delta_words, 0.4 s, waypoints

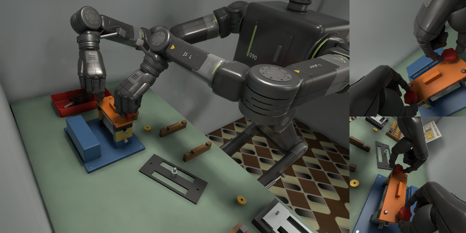R -189 399 608, 0 100 0, 38 0 -93, 15, tips 14 26 125, 15 68 126, 7 44 74, -10 40 66, -22 39 59. L -84 401 533, 0 100 -1, 76 0 65, 15, tips 16 -25 125, 15 -67 126, 7 -43 74, -10 -40 66, -21 -39 59. Base. Camera 544, 9 60 80, 99 -14 0

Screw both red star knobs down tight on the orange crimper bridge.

R down 1 cw 49 close 15t503522493i503478492m500500495r500500495l501501497 L right 1 down 1 cw 49 close 15t500477493i503522493m500500495r500500495l501500496 B500501500
